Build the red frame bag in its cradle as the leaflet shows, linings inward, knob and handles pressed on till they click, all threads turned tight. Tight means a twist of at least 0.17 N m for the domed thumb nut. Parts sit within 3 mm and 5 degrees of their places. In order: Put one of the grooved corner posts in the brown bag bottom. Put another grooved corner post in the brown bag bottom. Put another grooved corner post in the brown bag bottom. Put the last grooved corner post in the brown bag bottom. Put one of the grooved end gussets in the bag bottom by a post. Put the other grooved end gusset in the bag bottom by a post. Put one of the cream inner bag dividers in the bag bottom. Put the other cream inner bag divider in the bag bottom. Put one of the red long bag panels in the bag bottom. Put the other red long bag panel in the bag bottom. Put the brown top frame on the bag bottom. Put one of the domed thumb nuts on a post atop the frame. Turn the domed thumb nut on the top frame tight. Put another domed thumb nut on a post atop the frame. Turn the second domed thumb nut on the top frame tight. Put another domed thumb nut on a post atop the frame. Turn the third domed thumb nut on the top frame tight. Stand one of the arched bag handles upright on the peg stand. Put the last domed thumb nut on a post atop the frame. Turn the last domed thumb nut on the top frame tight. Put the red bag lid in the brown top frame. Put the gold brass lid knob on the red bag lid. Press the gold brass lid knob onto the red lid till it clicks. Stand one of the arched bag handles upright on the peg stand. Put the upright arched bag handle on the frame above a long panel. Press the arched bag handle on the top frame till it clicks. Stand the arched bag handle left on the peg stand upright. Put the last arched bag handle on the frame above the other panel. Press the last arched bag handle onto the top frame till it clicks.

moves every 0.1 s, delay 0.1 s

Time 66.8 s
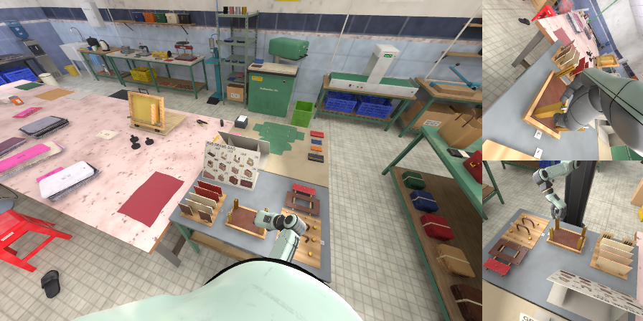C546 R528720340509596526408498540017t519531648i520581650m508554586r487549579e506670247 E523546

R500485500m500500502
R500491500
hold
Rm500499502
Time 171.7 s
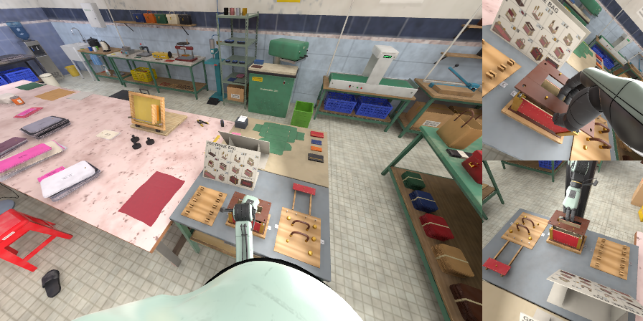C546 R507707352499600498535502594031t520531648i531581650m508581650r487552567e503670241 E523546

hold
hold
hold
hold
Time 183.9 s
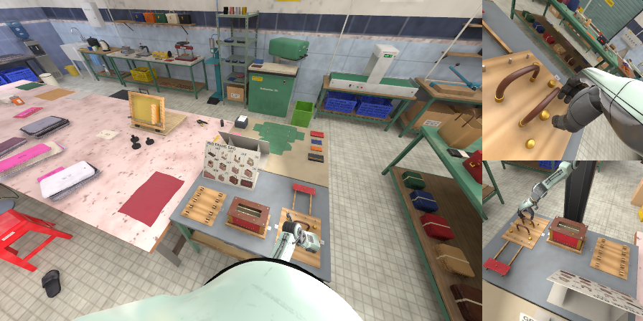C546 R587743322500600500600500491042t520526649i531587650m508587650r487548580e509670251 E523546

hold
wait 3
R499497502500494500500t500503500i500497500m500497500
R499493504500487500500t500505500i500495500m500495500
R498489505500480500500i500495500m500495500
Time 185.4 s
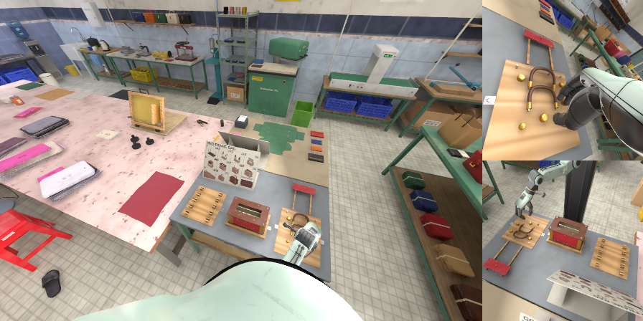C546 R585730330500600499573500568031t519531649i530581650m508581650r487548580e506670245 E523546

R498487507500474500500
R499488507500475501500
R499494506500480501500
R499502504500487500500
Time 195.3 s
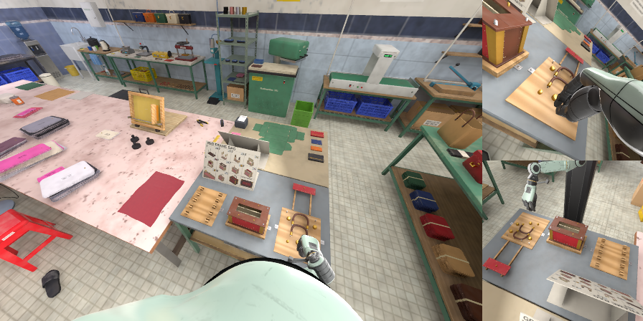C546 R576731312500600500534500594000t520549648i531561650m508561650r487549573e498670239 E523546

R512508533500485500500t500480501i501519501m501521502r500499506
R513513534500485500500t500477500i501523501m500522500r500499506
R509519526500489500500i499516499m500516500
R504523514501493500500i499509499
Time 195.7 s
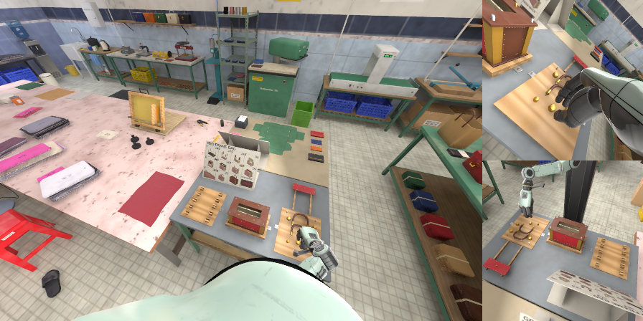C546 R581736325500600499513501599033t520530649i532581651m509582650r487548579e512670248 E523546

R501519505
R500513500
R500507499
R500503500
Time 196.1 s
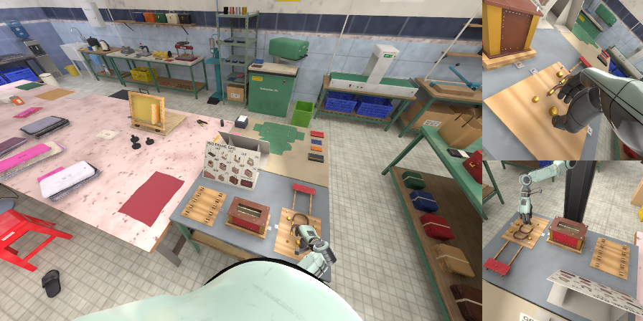C546 R582743328500600500509500600042t520525649i531587650m509587650r487548580e515669250 E523546

hold
hold
hold
hold
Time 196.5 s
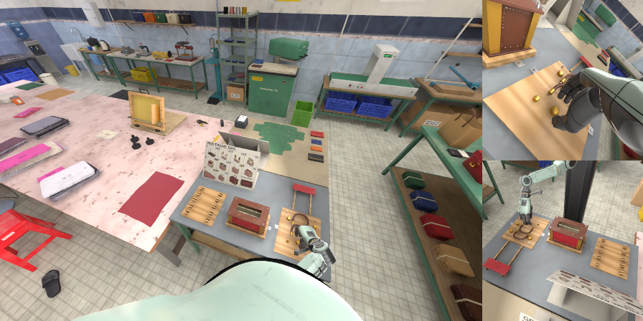C546 R582743328500600500509499600043t519525649i531587650m509587650r487548580e514669250 E523546

hold
R500507500499500500500t500504500i500497500m500496500
R499513500t500508500i500493500m500493500
R499514500t500511500i500490500m500490500
R500511500t500511500i500489500m500489500
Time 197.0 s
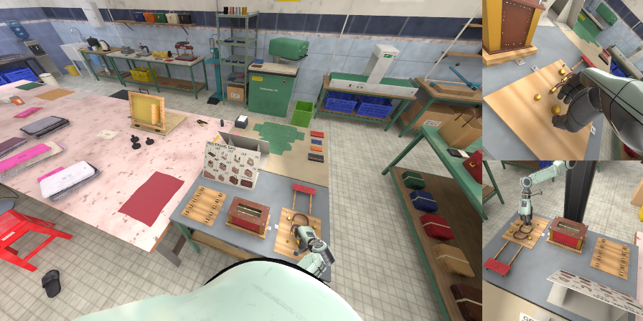C546 R582747328500600499509501600033t520530649i531582650m509582650r487548580e515669250 E523546

R500506500t500509500i500495500m500494500
Rt500503500i500495500m500495500
Ri499499499m499498499
Rt500506498i499496499m499495498r500500498
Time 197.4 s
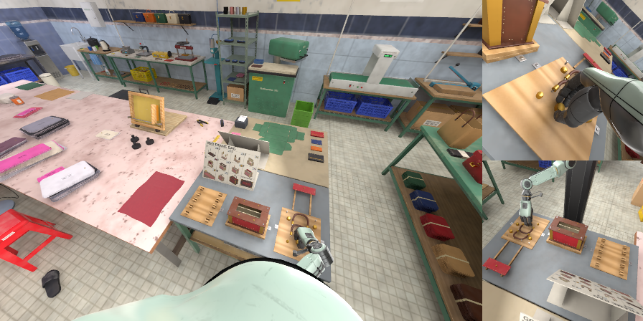C546 R582749328500600500509500600018t520537649i531575650m509575651r487548580e515669250 E523546

Rt501513496i499494498m499493497r500500496
Rt501514495
R500499500t501514496i499492498m500492497r500500496
R500494500r500500497
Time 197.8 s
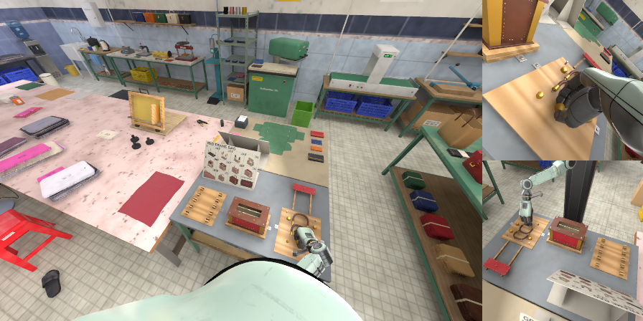C546 R582749328500600500509500600016t520539648i531574650m508574650r487548576e515669250 E523546

R499487500r500500497
R495478501500497500500r500501497
R488470503500493500500
R477464507500488500500i499494498r500501497
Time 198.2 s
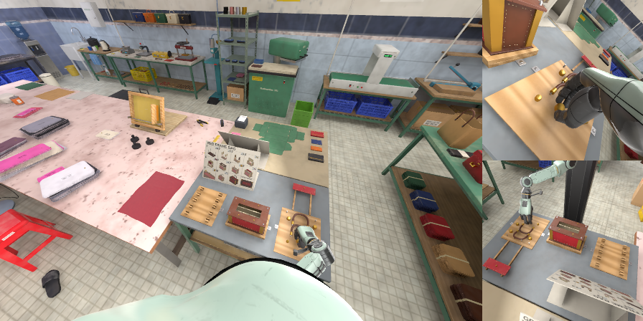C546 R580742328501600500506500600015t520538648i531573650m508573650r487549572e513670249 E523546

R467461511499482501500
R461461513499479501500r500501497
R458463513500477501500
R456465513500476501500
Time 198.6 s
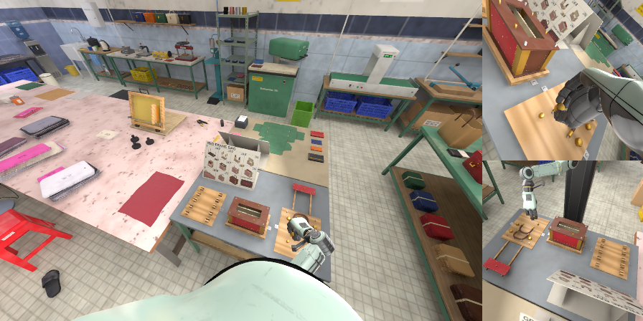C546 R565725333502600500479501598015t520538648i531573650m508573650r487550569e511670249 E523546

R456465514500476501500r500502499
R455466514500475502500
R453468515500474502500
R451472516500473501500
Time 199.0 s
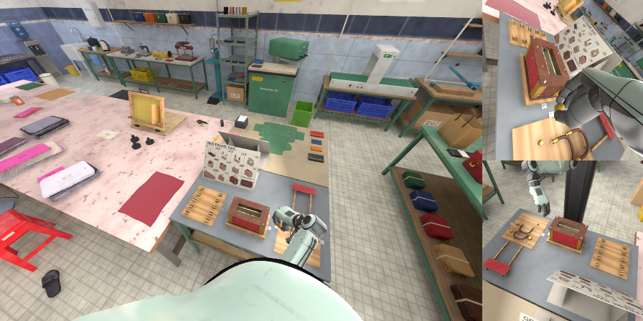C546 R546710339502600500445501583015t520538648i531572650m508573650r487552568e512669253 E523546

R450476516499472501500
R448480516499471502500
R446485517500471502500
R445490517500471501500
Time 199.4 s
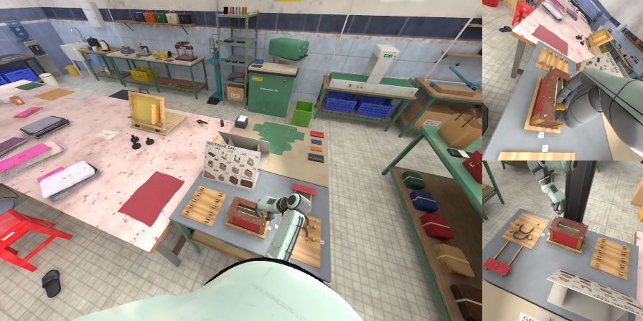C546 R523700346502600500415502553015t520538648i531572650m508573650r487552568e513668263 E523546

R445494517500470501500
R445498517500470502500t500515496
R445501517499470502500
R448506516500472501500
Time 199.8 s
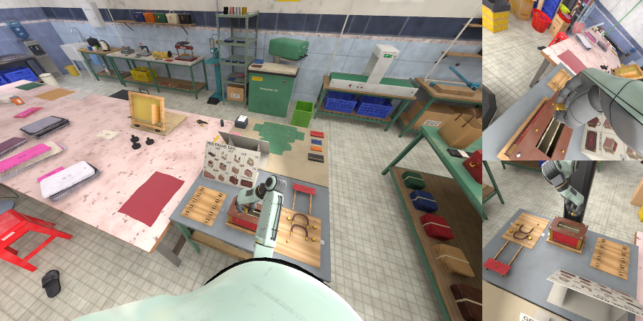C546 R500698353502600500401502511015t519538648i531572650m508573650r487552568e510664277 E523546

R454511514500475501500
R471517509500485501500
R488520504500494501500
R497518500
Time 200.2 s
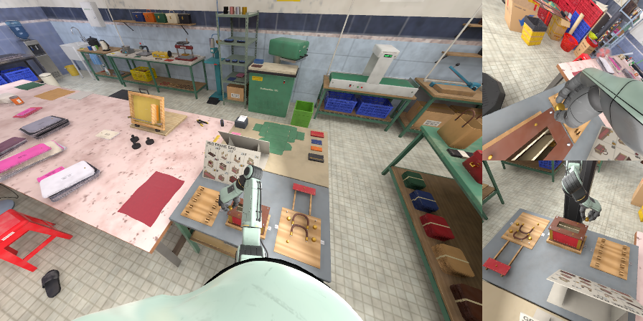C546 R484704358502600500402502481015t519538649i531572649m508573650r487552568e507661285 E523546

R500513499
R500507499501500501500
hold
hold
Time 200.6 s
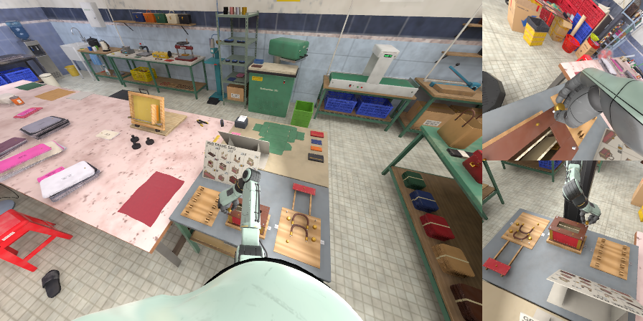C546 R483709358500600500402501480015t519538649i531572649m508573650r487552568e506661284 E523546

hold
hold
hold
hold
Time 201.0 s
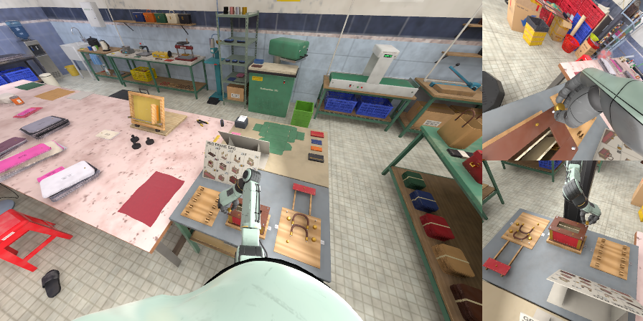C546 R483709358500600501402500480015t519538649i531572649m508573650r487552568e506661284 E523546

R501505501
R501510501
R501511500
R501509500
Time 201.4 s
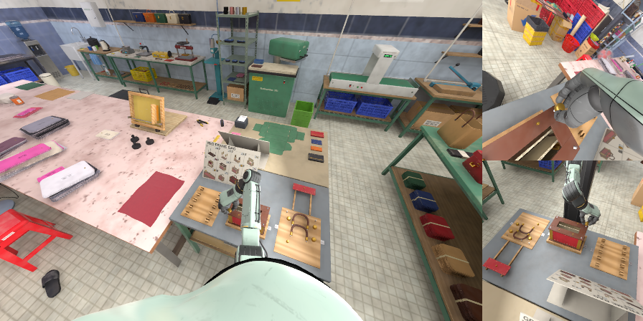C546 R483711359500600500402500480015t519538649i531572649m508573650r487552568e506661284 E523546

R500508500
R500507500
R500505500
hold
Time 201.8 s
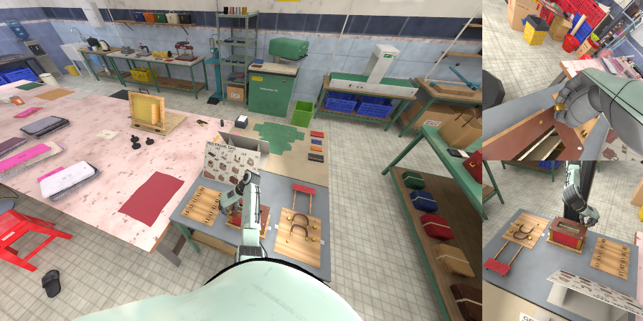C546 R483715359500600501402500480015t519539648i531573650m508573650r487552568e506661284 E523546

hold
R500502500499519500500
R500502500499538500500
R500501499501544501500
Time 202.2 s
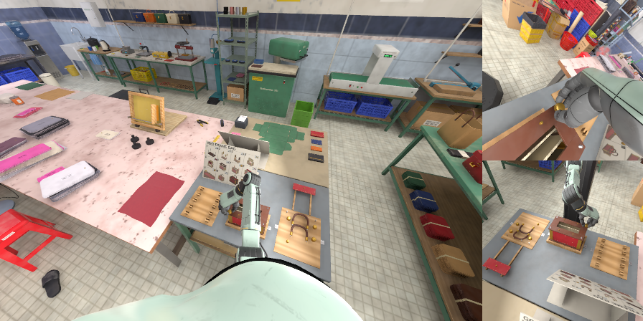C546 R483715358501600499400501499015t519539648i531573650m508573650r487552568e506664276 E523546

R500501499501543501500
R500501500501541500500
R499501500501538500500
R499501500501534500500
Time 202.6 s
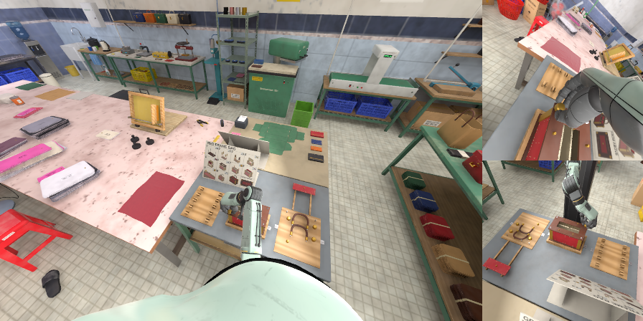C546 R483715359501600499419501559015t518539648i531573650m508574650r487552568e504669258 E523546

R500501500501533500500
R500501501501532501500
R500501501501529500500
R500501501501528500500
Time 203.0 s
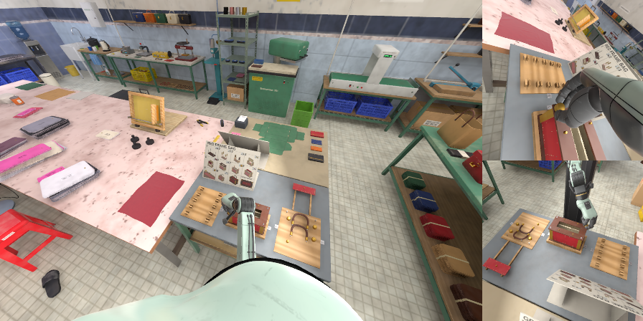C546 R483715359500600499456500590015t518539648i531573650m508574650r487552568e503670248 E523546

R500501501501528500500
R500500501501527500500t503513496
R500501501501527500500
R500501501500528500500
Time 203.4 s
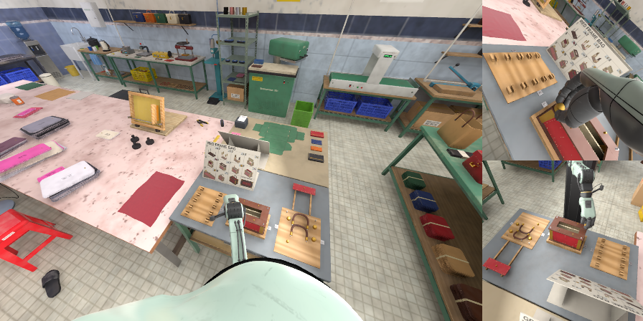C546 R483715358500600500496500600015t519539648i531573650m508574650r487552568e503670245 E523546

R500501501500528500500
R500501501500528499500
R500500501500530499500
R500501501500532500500
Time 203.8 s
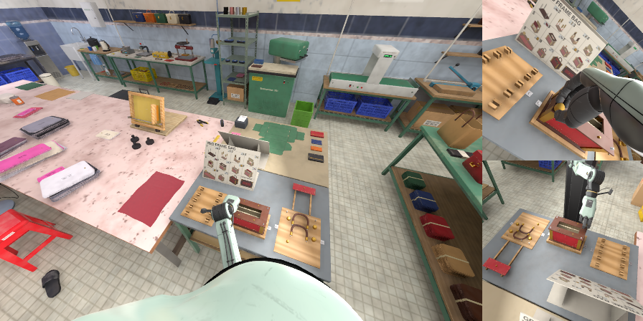C546 R483715359500600500539500592015t519539648i531573650m508573650r487552568e501670249 E523546

R500501501500533500500
R500500502500536499500
R500501502499539499500
R500501502499541500500
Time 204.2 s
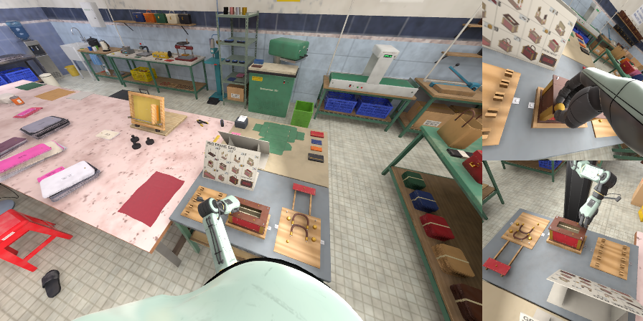C546 R483715359500600501580500560015t519539648i531573650m508573650r487552568e495668261 E523546

R501500501499542500500
R501500501499541499500
R501500501499527499500
R501500501499510499500
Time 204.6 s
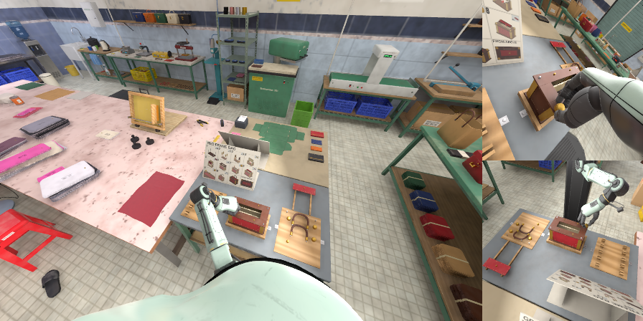C546 R483715359500600501600500504015t519539648i531573650m508573650r487552568e488663276 E523546

R501500500499502500500
hold
Rt502512497i499495499m500494498
R501500500499499500500t500504499i500498499m500498499
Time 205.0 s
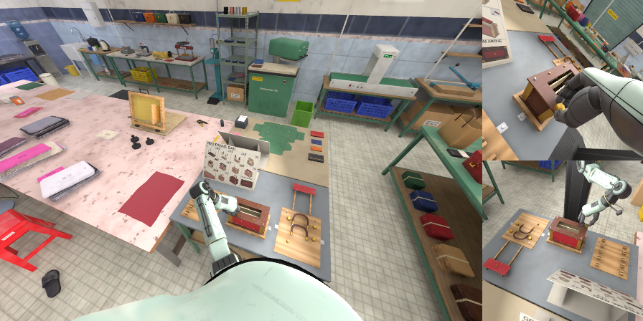C546 R483715359500600500600500500015t519538648i531573650m508573650r487552568e488663277 E523546

R501500499500498500500t499500500i500501500m500501500
R501500499500496500500t500499500
R501500499500492500500i500501500m500501500
R501500499500479500500t500499500i500501500m500501500
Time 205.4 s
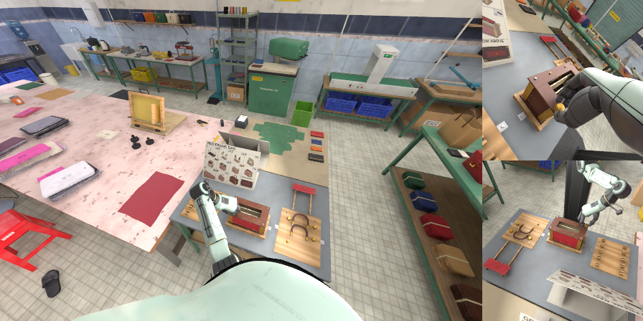C546 R483715359500600500600500505019t519536649i531574650m508574650r487552568e488664274 E523546

R500500499500464500500t499498500i500503500m500503500
R500500499500458500500t499495500i500505500m500507500r500499503
R501500499501458500500t499495500i500505500m500506500r500498506
R501500499501459500500t500497500r500499506
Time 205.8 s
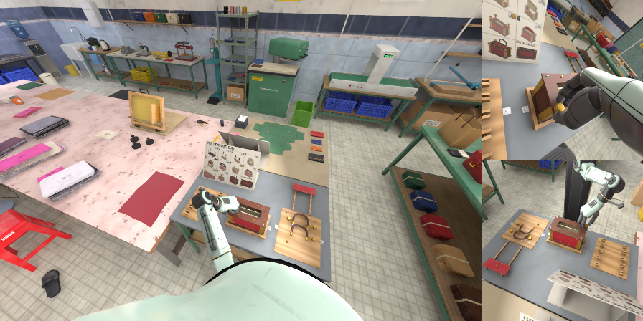C546 R483715359500600499584501554026t519533649i531578650m508579650r487551569e496669259 E523546

R500500500501463500500m500501500r500499507
R499500500501466501500r500499506
R500500500501467501500r500498505
R501500500501469501500
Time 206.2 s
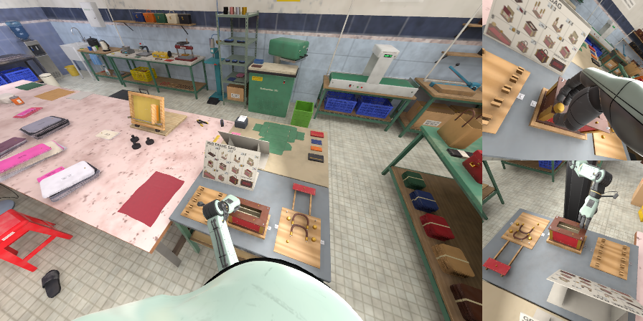C546 R483715359500600499543501590031t519531649i531580650m508581650r487550578e501670248 E523546

R501499500501471501500
R500499500501472500500r500500501
R500500500501472500500
R500501500500472501500
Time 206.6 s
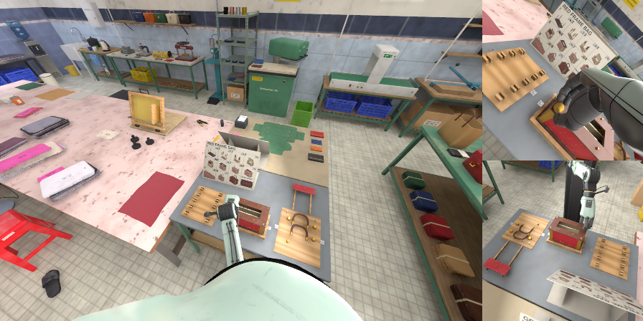C546 R483715359501600500499500600031t519531649i531580650m508581650r487549579e503670245 E523546

R500500500500473501500
R501499500500472501500
R501500500500471500500
R500500501500470500500
